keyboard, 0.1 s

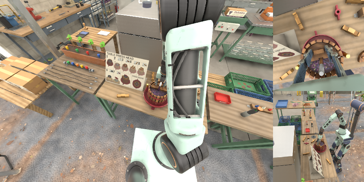R 200 593 480, 8 97 21, 94 0 -35, 53. Base. Camera 1540, 0 82 57, 100 0 0

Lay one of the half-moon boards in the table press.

-
